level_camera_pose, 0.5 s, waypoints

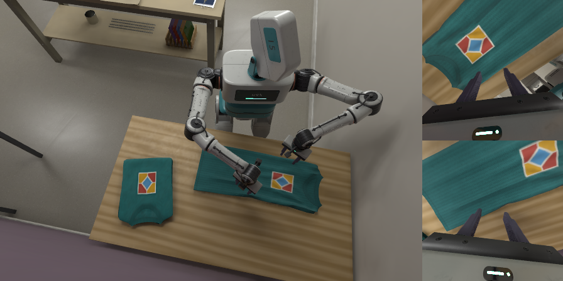R 159 1255 276, -1 100 1, 75 1 -66, 63. L 402 1255 432, 0 100 0, -75 0 66, 64. Base. Camera 1384, 0 92 39, 100 0 0
R540814319499600501575501434063 L601814358500600500425500566064 B500500500

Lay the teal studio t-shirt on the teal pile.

R549821317500600500590500456063 L585821364500600500409500542064
